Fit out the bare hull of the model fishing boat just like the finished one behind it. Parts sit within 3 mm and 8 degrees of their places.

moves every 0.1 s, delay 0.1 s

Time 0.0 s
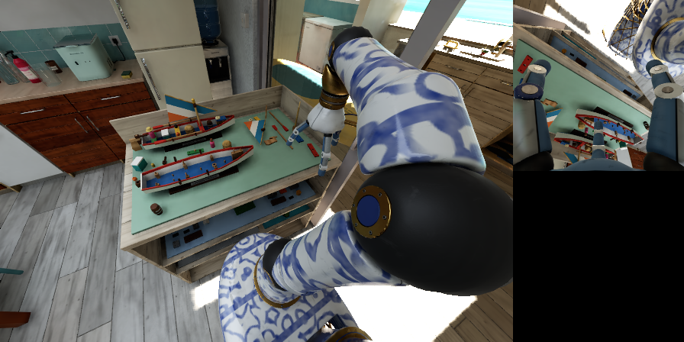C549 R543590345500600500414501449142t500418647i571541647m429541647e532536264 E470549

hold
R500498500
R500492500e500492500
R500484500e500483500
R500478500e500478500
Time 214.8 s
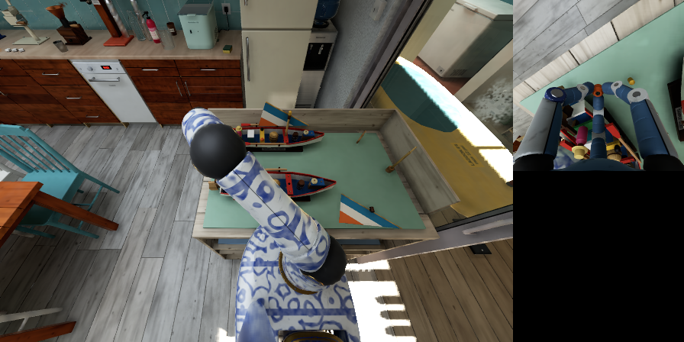C557 R452660363499600502587500550012t500484646i512507646m489506646e484560296 E500557

R550489489
R557496483
R560500475
R557502466
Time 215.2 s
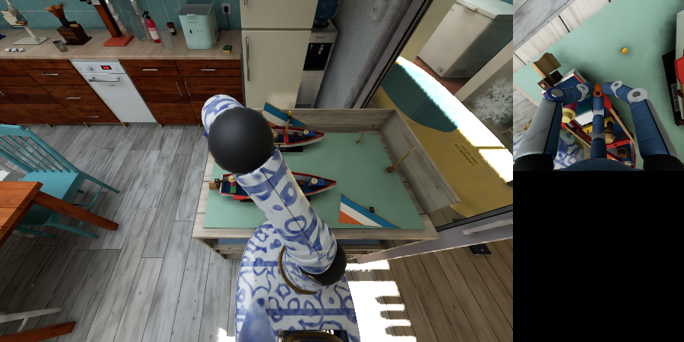C557 R472654358499600501586501551012t500484646i512507646m489506646e495548292 E500557

R552502458
R546501453
R539502455
R531505462
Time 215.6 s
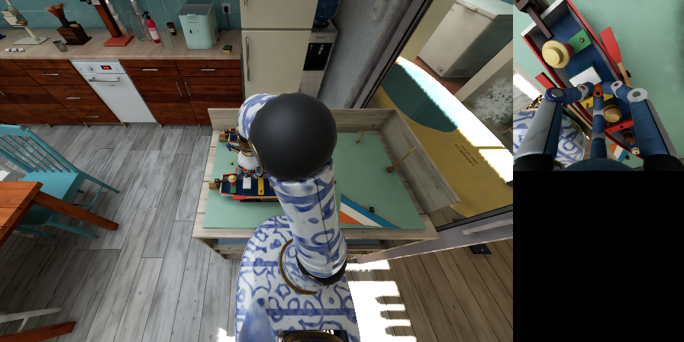C557 R494655342498600501586501551012t500484646i512507646m489506646e511538282 E500557

R520509475
R510511487
R504507495
hold
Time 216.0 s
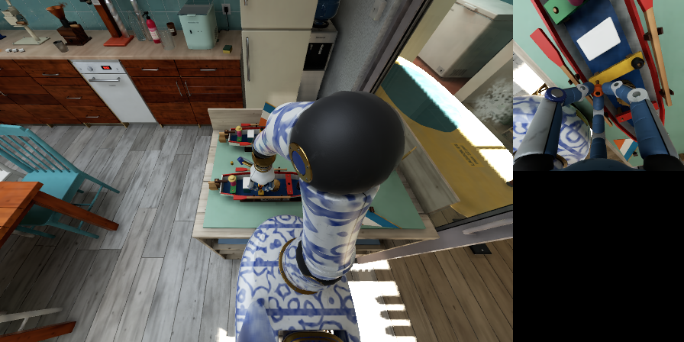C557 R504658330499600501586500551012t500484646i512507646m489506646e519534277 E500557

R500500500
hold
Ri490493494m510493494
hold
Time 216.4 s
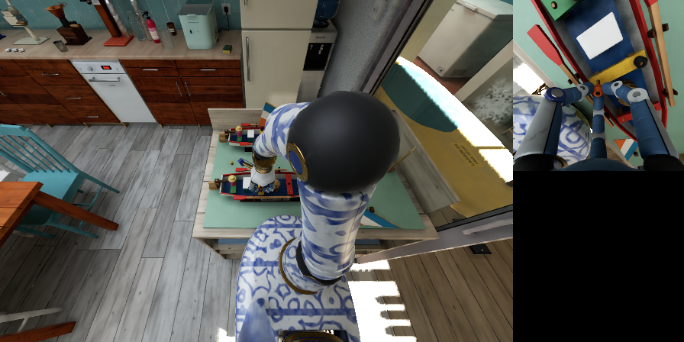C557 R504658330499600501586500551012t500484646i512507646m489506646e519534277 E500557

hold
hold
R500501500
R500503500
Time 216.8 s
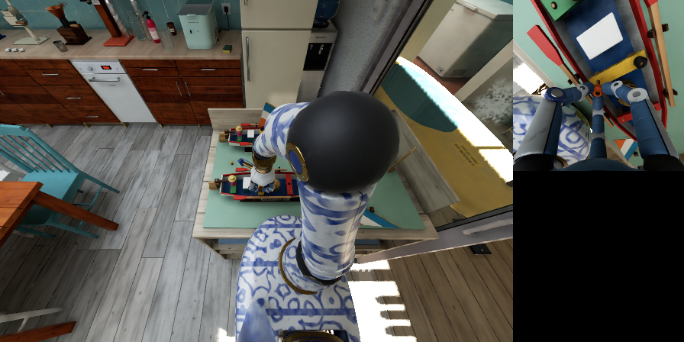C557 R504658330499600501586500551012t500484646i512507646m489505646e519534277 E500557

R500505501
R500505501
R501505500
R501505499
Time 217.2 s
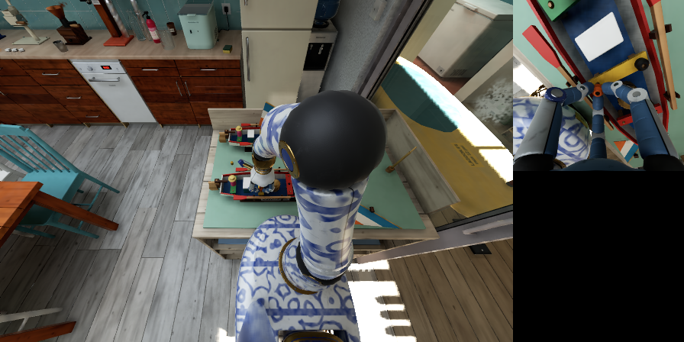C557 R504660330499600501586500551012t500484646i512507646m489505646e517535279 E500557

R500505500
R499505500500500499500
R500505500e491503502
R500505500
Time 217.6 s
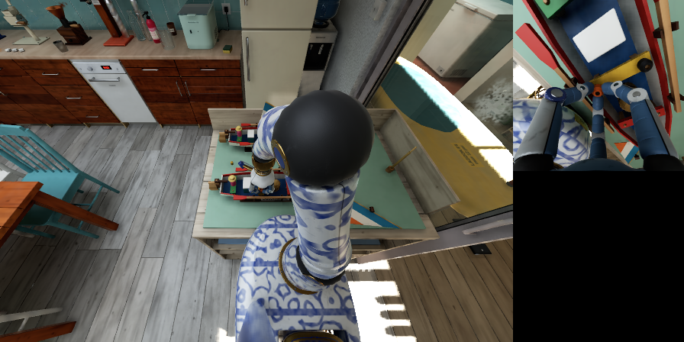C557 R504663330500600501586499551012t500484646i512507646m489505646e515536280 E500557

R500505500
R500504500
hold
R500500500
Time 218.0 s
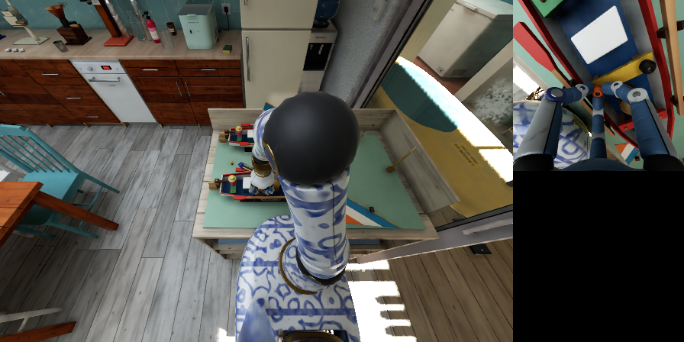C557 R504664330500600501586499551012t500484646i512507646m489505646e513537281 E500557

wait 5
Rt500506498i494495497m507497497
Rt500501499i499499499m502499499
Rt500499500i501500500m499500500
Rt500498500i501501500m499500500
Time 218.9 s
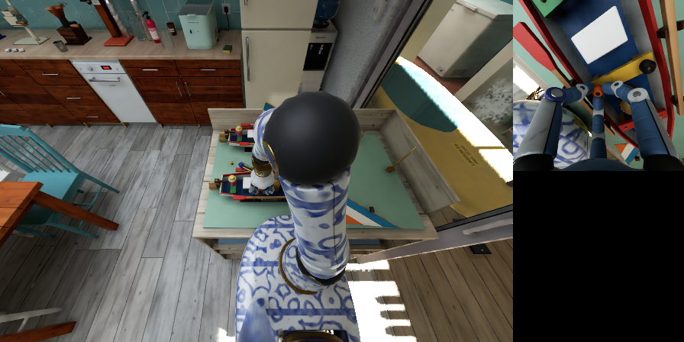C557 R504664330500600501586499551013t500484646i513507646m489506647e513537281 E500557

Rt500498500i501501500m498501500
Rt500498500i502501500m498501500
Rt500498500i502501500m497501500
Rt500499500i502501500m497502500
Ri502501500m497502500
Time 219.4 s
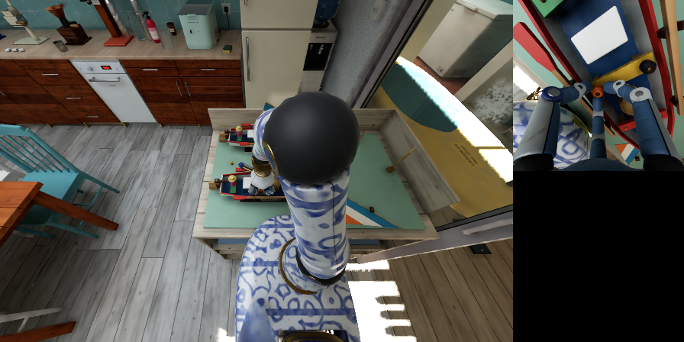C557 R504664330500600501586499551019t500481646i515509647m486507647e513537281 E500557

hold
Rm498502500
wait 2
R500491500t500496500i504502500m497502500
R501479501t500495500i504503500m496502500
